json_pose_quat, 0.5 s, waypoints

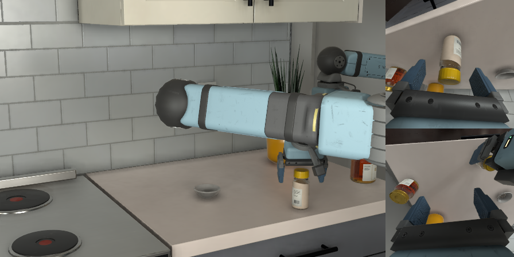R 539 -108 205, 0 0 -100, 0 100 0, 94. L 519 16 89, 32 -22 -92, 57 82 0, 94. Camera -490 1068 514, 80 -56 -21, -58 -82 0
{"right": {"position": [0.539, -0.108, 0.205], "rotation": [0.000, 0.000, -1.000, 0.000], "gripper": 0.094}, "left": {"position": [0.519, 0.016, 0.089], "rotation": [0.190, 0.294, 0.935, -0.060], "gripper": 0.094}}

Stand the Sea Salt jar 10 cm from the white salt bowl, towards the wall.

{"left": {"position": [0.519, 0.016, 0.072], "gripper": 0.027}}
